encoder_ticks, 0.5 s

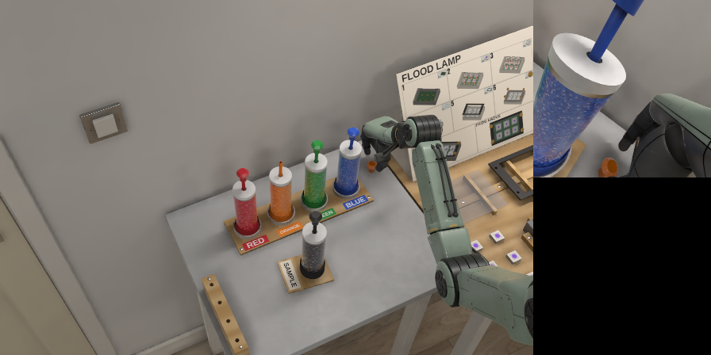R joints 2 31 84 10 -77 -14, 769 27 55, 4 1 -100, 97 22 4, 24, tips 19 25 149, 19 86 151, 8 52 90, -13 48 80. Torso joints 608. Camera -217 495 1339, 60 -11 -79, -21 -98 -2
2072,2395,3006,2159,1175,1888,24,19,25,149,19,86,151,8,52,90,-13,48,80,608

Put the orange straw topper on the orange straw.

2072,2385,2978,2160,1213,1882,9,20,34,149,22,70,151,8,52,90,-13,48,80,608
